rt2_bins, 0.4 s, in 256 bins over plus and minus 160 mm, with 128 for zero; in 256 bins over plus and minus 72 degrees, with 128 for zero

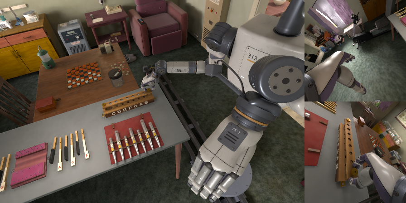R 202 -627 910, -1 -1 -100, 62 -79 0, 36, tips 15 21 124, 24 72 125, 6 72 125, -10 40 66, -21 39 59. L 572 88 1417, 0 0 -100, -100 0 0, 96, tips 15 12 123, 21 -106 124, 4 -106 125, -13 -107 122, -28 -104 102. Base. Camera 748 147 1816, -40 -55 -74, -74 67 -10

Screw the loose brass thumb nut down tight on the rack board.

0 128 128 128 129 129 204 158 128 128 128 128 128 128 128 128 128 128 128 128 128 128 128 128 128 128 128 128 128 0 128 128 128 128 128 128 128 128 128 128 128 128 128 128 128 128 128 128
